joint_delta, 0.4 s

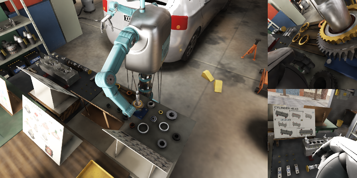R joints 54 38 -40 116 81 -77 31, 400 -70 418, -32 38 -87, 77 64 0, 54, tips 15 0 124, 15 94 125, 6 44 74. L joints 8 77 -122 88 78 57 -28, -21 443 41, 0 0 -100, -81 59 0, 78, tips 15 0 125, 24 -93 125, 6 -93 125. Torso joints 457. Base. Camera -414 1035 1105, 32 -60 -74, -90 -42 -4

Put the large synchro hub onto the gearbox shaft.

R500500500500500500500499t500500500i500500500m500500500 L496655500636417494494499t500500500i500500500m500500500 B500500500
